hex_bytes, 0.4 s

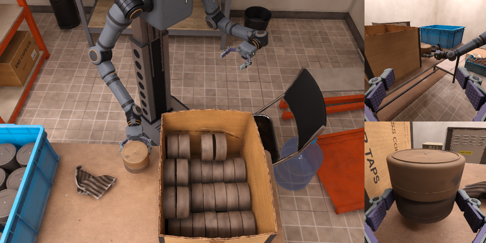R -206 1159 720, 13 11 -98, -99 -1 -13, 104. L 227 947 1100, -73 8 -68, -68 0 73, 106. Camera 1235, 0 79 62, 100 0 0

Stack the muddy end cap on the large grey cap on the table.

78297CB3B6A57AA8592B7801800805800800800000
